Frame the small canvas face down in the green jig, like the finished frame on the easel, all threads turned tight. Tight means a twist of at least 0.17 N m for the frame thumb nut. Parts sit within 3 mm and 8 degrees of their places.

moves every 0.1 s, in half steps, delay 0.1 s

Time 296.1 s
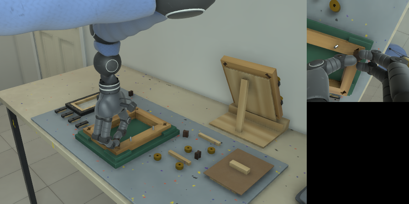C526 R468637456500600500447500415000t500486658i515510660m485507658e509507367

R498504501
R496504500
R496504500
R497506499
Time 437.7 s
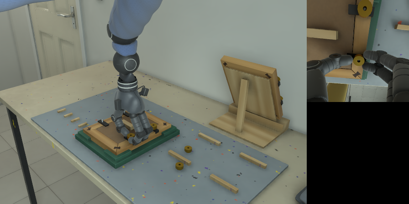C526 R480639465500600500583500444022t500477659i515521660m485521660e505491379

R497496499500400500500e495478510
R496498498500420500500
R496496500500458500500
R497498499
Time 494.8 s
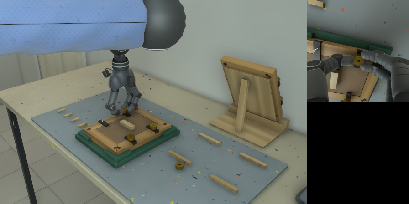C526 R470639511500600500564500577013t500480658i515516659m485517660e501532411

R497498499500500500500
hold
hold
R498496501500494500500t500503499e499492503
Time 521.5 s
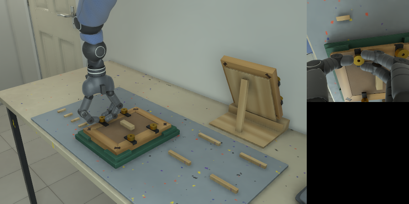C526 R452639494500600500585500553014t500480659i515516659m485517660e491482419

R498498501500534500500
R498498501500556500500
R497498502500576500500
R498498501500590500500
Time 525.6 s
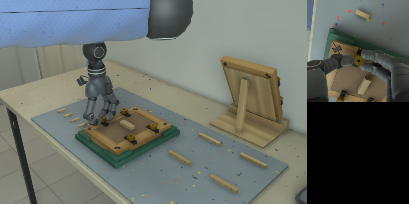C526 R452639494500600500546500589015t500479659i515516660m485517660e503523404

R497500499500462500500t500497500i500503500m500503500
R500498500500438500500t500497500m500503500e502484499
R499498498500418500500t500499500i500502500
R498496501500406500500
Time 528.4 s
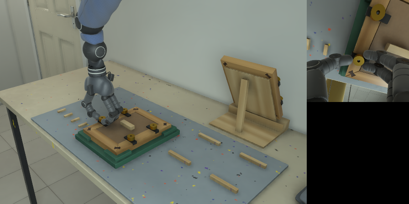C526 R452639495500600500590500457022t500477659i515521660m485522660e494489417

R496498498500400500500e485472514
R496498498500418500500
R497496499500456500500
hold
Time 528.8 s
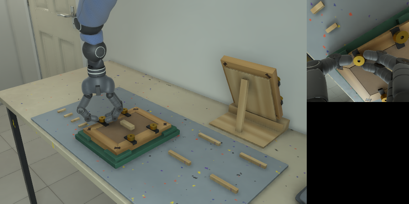C526 R452639494500600500598500521022t500477659i515521660m485522660e491482420

hold
hold
hold
R498498501499504498500t500506500i500495500m500495500
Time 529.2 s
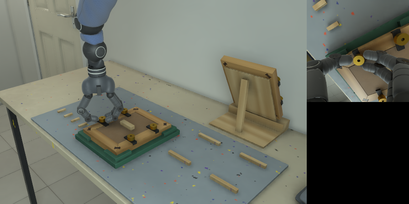C526 R452639494500600500598500521022t500477659i515521660m485522660e491482420

R498498501501508497500
R498498501502512499500i500495500m500495500
R498498501500516500500t500498499i500495500m500500499
R498500501500524500500t500501498i500499499m500498498e514530489
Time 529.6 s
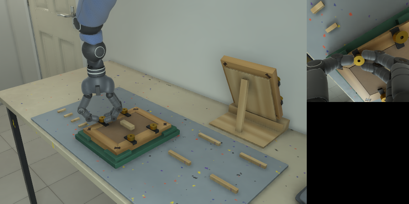C526 R452639494500600501599500514015t500480660i515517660m485518661e491483420

R498500501500536500500t500503497m500497498e524548478
R497498499500560500500t500504498i500500499m500497499
R497498499500582500500
R498498501500594500500
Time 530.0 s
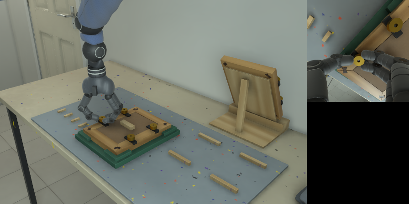C526 R452639495500600500596500471015t500480658i515516659m485518660e495491416

R498498501500600500500t500504499i500498499m500497499
R498498501500600500500
R498498501502600499500e510530489
R500498500502600499500t500504498i500497499m500496499
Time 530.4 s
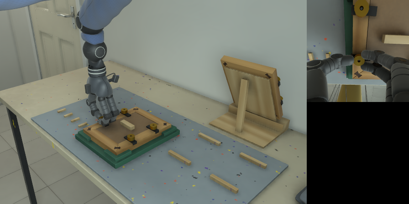C526 R452639495500600500552500415014t500480658i515516659m485517660e498498413

R498498501500600500500
R499498498500600500500e508528490
R499498498500600500500
R499498498502600499500
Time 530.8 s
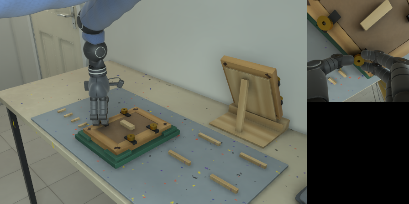C526 R453639495500600500482500402014t500480658i515516659m485517660e500503411

R499498498502596499500
R497498499500590500500e504514495
R497498499500592500500e499504503
R497498499500596500500
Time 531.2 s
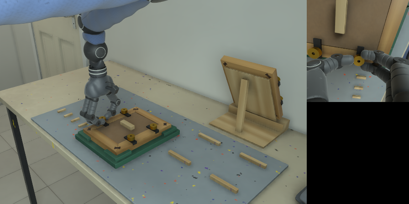C526 R453639495500600500423500436014t500480658i515516659m485517660e501507410

R497498499502600499500e507524489
R499498498502600499500
R497498499500600500500
R497498499500600500500e507526489
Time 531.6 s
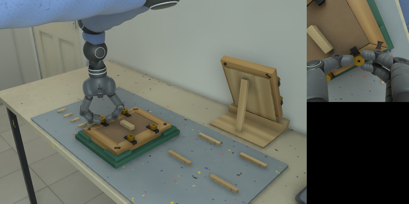C526 R453639494501600500400501504013t500480658i515516659m485517660e502512408

R497498499500600500500
R496498498500600500500e505526490
R497498499502602499500
R496498500502602499500e503520493
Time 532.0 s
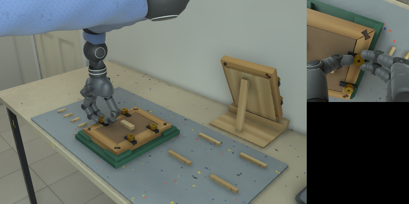C526 R453639494501600500429500570014t500480658i515516659m485517660e503517406

R496498500500600500500
R496498500500600500500
R496498500500600500500
R496498500501600502500e504522491
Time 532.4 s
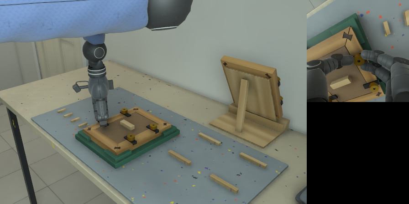C526 R452639494501600500485500599013t500480658i515516659m485517660e503520405

R496498500502600499500
R497498499502586499500
R498498501500548500500
hold
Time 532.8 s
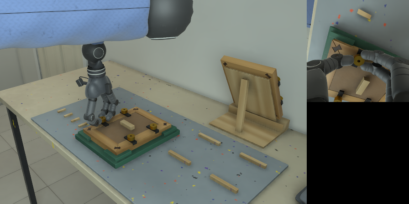C526 R452639494501600500550499587013t500480658i515516659m485517660e503525404

hold
R497498499500494500500t500504499e503484501
R497498499500486500500t500502500i500499500m500498500e499474503
R498496501500472500500t500499500i500501500m500501500
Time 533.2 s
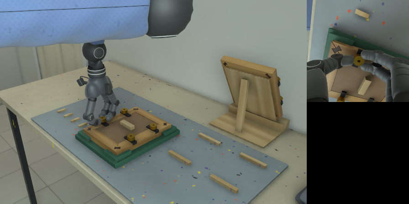C526 R452639494500600500546500589014t500480659i515516659m485517660e503522405

R500498500500456500500t500498500i500502500m500502500
R500498500500434500500t500497500i500503500m500503500e498488501
R497496499499414498500m500503500
R497496499499404498500
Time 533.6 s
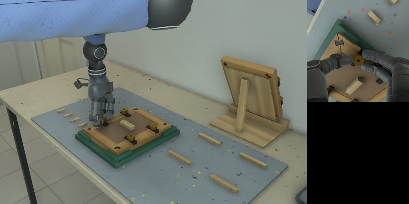C526 R452639494501600500502500600020t500477659i515519660m485520660e503519406

R497496499500400500500e498480501
R500496500498400501500i500502500m500501500
R500496500497400499500
R499496503499400498500e497478507
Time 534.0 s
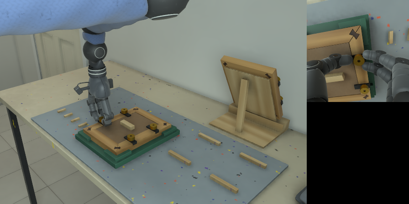C526 R453639494500600500435500576022t500477659i515520660m485521660e502514407

R498496504500400500500
R498498501500400500500e496478505
R497498499500400500500
R498496501500400500500
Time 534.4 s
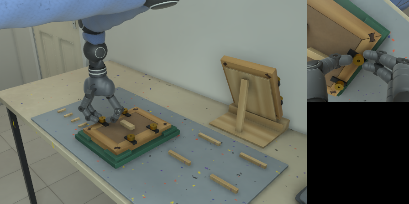C526 R453639494500600500401500512022t500476659i515521660m485521660e501509408

R498498501499400498500e495476508
R498498504499400498500
R497496502499400498500
R497496502500400500500e492474510
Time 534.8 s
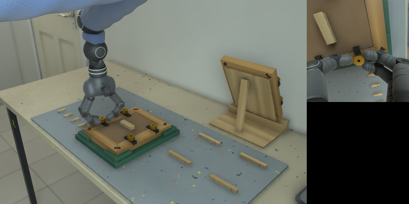C526 R453639495501600500418501442022t500476659i515521660m485521660e500504411

R497496499500400500500
R496496500500400500500
R496498500499400498500e491478512
R497498502499400498500
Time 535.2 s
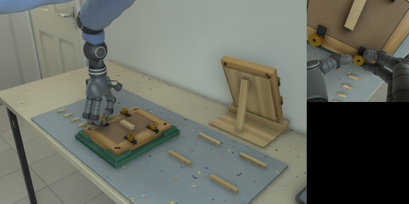C526 R453639495500600500469501405022t500476659i515521660m485521660e499499412

R494498501499400498500e489474513
R496496500498400501500
R496496500498400501500e490474511
R496498498500400500500
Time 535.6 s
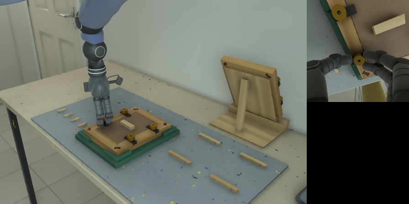C526 R452639495500600500541500409022t500476659i515521660m485521660e496493415

R496496500500400500500e487472513
R496498498499400498500
R497496499499400498500
R496496498500400500500e485472514
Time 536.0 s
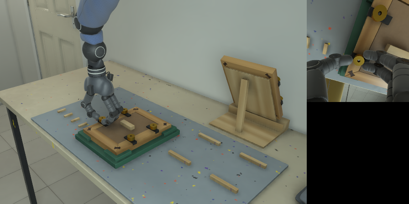C526 R452639495501600500595499469022t500476659i515521660m485521660e492485419

R496498498500400500500
R497496499500426500500
R497498499500466500500
R498498501500492500500
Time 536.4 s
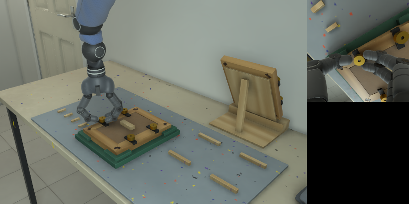C526 R452639494501600500598499520022t500476659i515521660m485521660e490480421

hold
Rt500502500m500499500
R497496499500502500500t500506500i500495500m500495500
R499496498500506500500e509518492
R500498500500510500500t500501500i500495500m500494500e514530489
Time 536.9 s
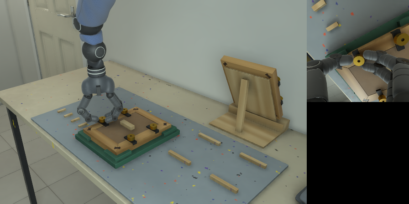C526 R452639494500600500598500520017t500480659i515519660m485519661e490481420

R498498501500514500500t500499499i500499500m500500499e516536488
R498498501500520500500t500502498m500499498
R498498501500530500500t500504497i500499499m500498498
R498498501500550500500t500505498i500498499m500496499
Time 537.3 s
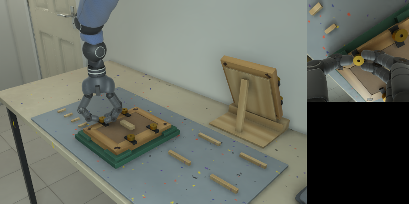C526 R452639495500600500600500507016t500479659i515517660m485518660e493486418

R497498502500576500500
R498498501500592500500t500505498i500498499
R498498501500598500500t500505498i500497499m500496498
R498498501500600500500m500495498e513532487
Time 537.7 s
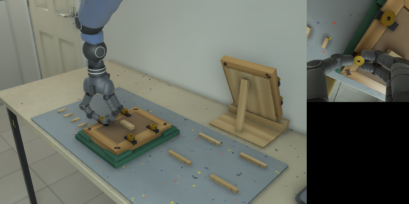C526 R452639495500600500592500461014t500480658i515516660m485517660e495491416

R498498501500600500500
R498498501500600500500
R500498500502600499500e511528487
R500498500502600499500
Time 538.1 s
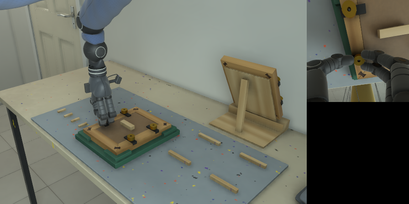C526 R452639495500600500542500409013t500480658i515516660m485517660e498497413

R497498499500600500500
R497498499500600500500
R499498498500600500500e509528488
R499498498500600500500
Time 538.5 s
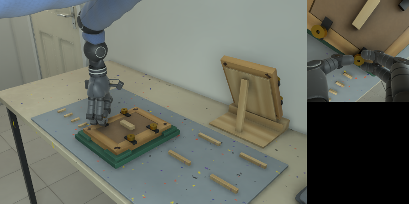C526 R453639495500600500462500408013t500480658i515516660m485517660e500504410

R499498498500598500500e506526491
R497498499500592500500e502510499
R499498498500590500500
R497498499500594500500e502518496
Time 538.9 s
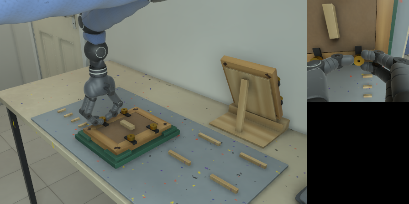C526 R453639495500600500411500454013t500481658i515516660m485517660e501507409

R499498498500598500500
R497498499502600499500
R496498498502600499500e505528490
R496498498500600500500
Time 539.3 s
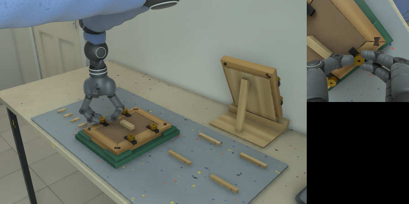C526 R453639494500600500403500524013t500481658i515516660m485517660e502512407

R497498499500600500500
R497498499500600500500e503524493
R497498499500600500500
R496498500500602500500
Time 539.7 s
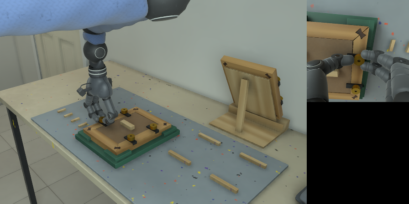C526 R453639494500600500444500583013t500481658i515516660m485517660e503517406

R496498500500602500500
R496498500500600500500e502518496
R496498500500600500500
R497498502500596500500
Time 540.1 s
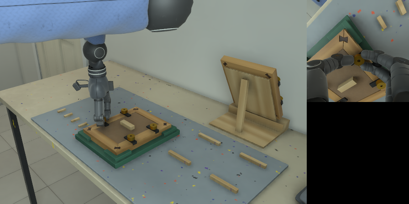C526 R452639494500600500515500599013t500480659i515516660m485517660e503522405

R498498501500564500500
hold
hold
hold
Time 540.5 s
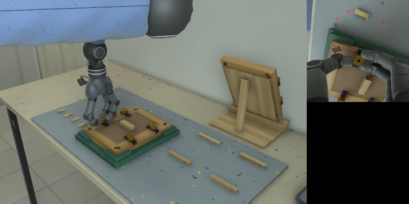C526 R452639494500600500550500586013t500480659i515516660m485517660e503524405

R498498501500494500500t500502499i500498499m500498499e501484502
R498498501500486500500t500501500i500499500m500499500e500474504
R497496499500470500500t500499500i500502500m500501500
R497496499500454500500t500498500i500503500m500503500
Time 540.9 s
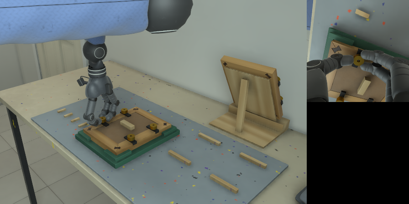C526 R452639494500600500547500588014t500480659i515516660m485517660e503521405

R499498498500434500500t500497500i500504500m500504500e498486501
R500496500500416500500t500498500
R497496499499404498500m500502500
R498494501499400498500i500501500e497478507
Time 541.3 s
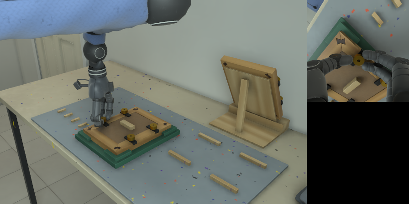C526 R452639494500600500503500600021t500477659i515520660m485520660e503518406

R498498501500400500500i500501500
R501496502500400500500i500501500e498476501
R500498500500400500500i500501500
R498496501499400498500t500501500e495476510
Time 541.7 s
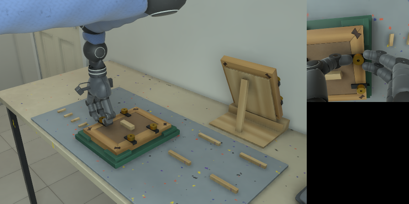C526 R453639494500600500428500570022t500476659i515521660m485521660e502511407

R498498501499400498500
R498496501500400500500e494478509
R497498499498400501500
R498496504500400500500
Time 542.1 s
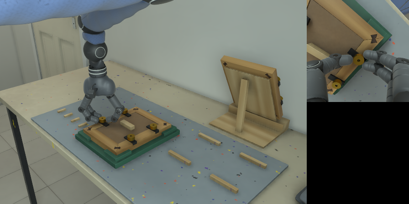C526 R453639494500600500400500503022t500477659i515521660m485521660e501506409

R497498502500400500500e491476512
R497498502499400498500
R497496502499400498500
R496496500500400500500e492478510
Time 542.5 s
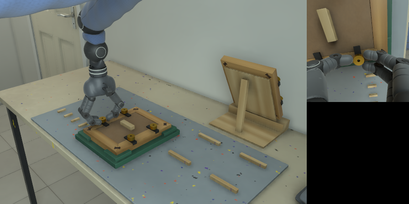C526 R453639495501600500424500435022t500477659i515521660m485521660e499500412

R497496499500400500500
R497496502500400500500e490472511
R496498500500400500500
R496496500500400500500
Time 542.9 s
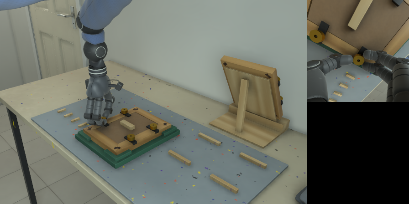C526 R453639495500600500487500401022t500477659i515521660m485521660e496494414

R496498500500400500500e488474515
R496498500499400498500
R496496500499400498500
R494498499500400500500
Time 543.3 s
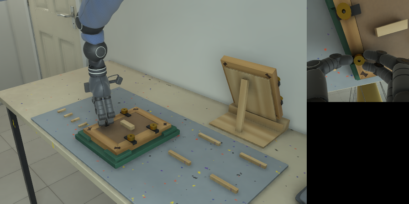C526 R452639495501600500549500413022t500477659i515521660m485521660e494489417

R496496498500400500500e485474514
R496496498500400500500
R497496499500400500500
R497498499500402500500e481474519
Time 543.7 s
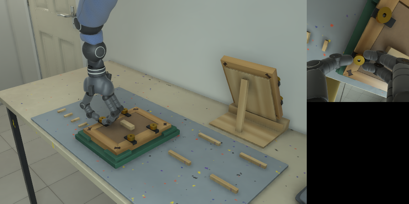C526 R452639495500600500597500477022t500477659i515521660m485521660e491482420

R497498499499426498500
R497496499499464498500
hold
R499498498
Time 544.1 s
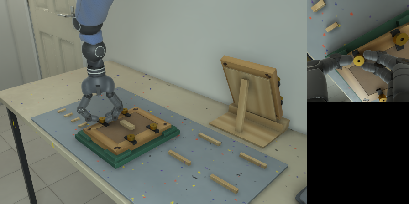C526 R452639495501600500598499520022t500477659i515521660m485521660e488478423

hold
hold
R497498499500504500500t500505500i500495500m500495500e509516492
R497498499500508500500e517528485
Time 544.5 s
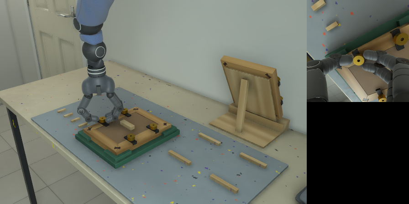C526 R452639494501600500598499520022t500477659i515521660m485521660e488478423

R497500499500512500500t500501500i500495500m500495500e520532483
R498498501500516500500t500498500i500495500m500500499e518528484
R498498501500524500500t500501499i500499500m500499499
R498498501500536500500t500504498i500499499m500497499e503508498
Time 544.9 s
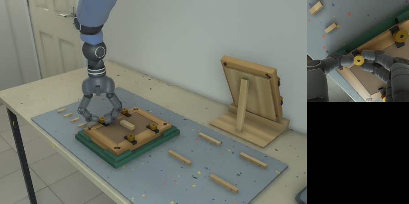C526 R452639494500600500599500512016t500479659i515516660m485518661e491483420

R497498502500560500500m500497499e503508498
R497498502500582500500t500505498i500499499m500496499
R498498501500596500500i500498499e517532485
R500498500500600500500t500505498m500495498
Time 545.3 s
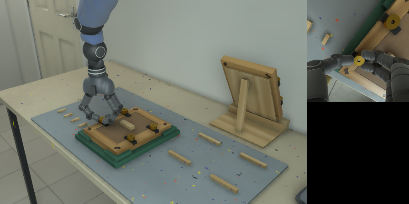C526 R452639495500600500593500462014t500480659i515516660m485518660e493487418

R498498501500600500500i500497499
R498498501500600500500e513530487
R497498499500600500500
R497498499500600500500
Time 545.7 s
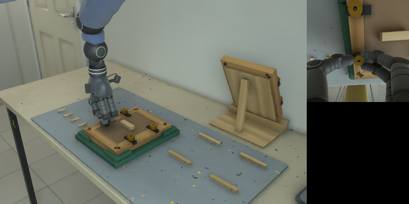C526 R452639495500600500551500414013t500481659i515516660m485517660e496492416

R499498498502600499500
R499498498502600499500e511528487
R499498498500600500500
R497498499500600500500
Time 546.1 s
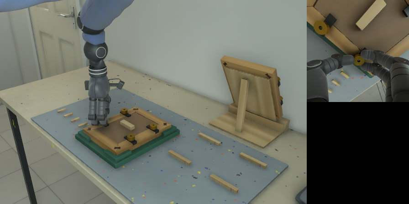C526 R453639495500600501480501402013t500481659i515515660m485517660e498498412

R499498498500600500500
R499498498500600500500e509528488
R499498498500600500500
R497498499499600498500
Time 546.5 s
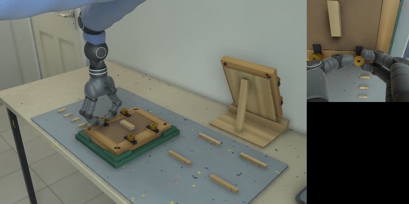C526 R453639494500600500415500448013t500481659i515515660m485517660e500505409

R497498499500600500500e506528491
R497498499500600500500
R497498499500602500500
R497498499500602500500e505528492
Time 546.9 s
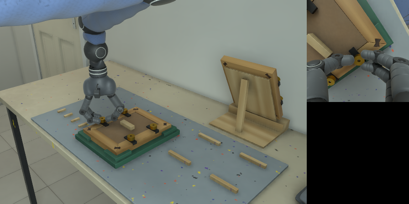C526 R453639494500600500400500510013t500481659i515516660m485517660e501509408

R497498499500600500500
R497498499500600500500
R497498499500600500500e505524490
R496498500500600500500
